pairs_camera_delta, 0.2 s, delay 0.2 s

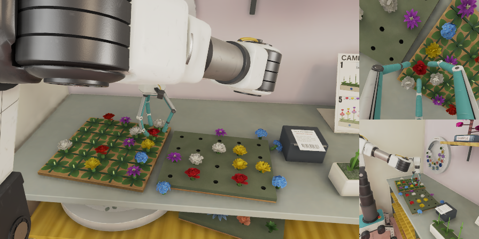R -89 32 987, -1 85 52, -99 -7 9, 56, tips 0 -34 199, 30 17 200, -30 17 199. Base. Camera 604, 1 -86 -52

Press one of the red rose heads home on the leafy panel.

position x=-3 y=-7 z=-6 rotation rx=+0.0 ry=-0.1 rz=+0.0 grip=-31 thumb thumb_x=+0 thumb_y=+18 thumb_z=+0 index index_x=-16 index_y=-9 index_z=+0 middle middle_x=+14 middle_y=-7 middle_z=+0 | base forward=+0 left=+0 turn_left=+0.0
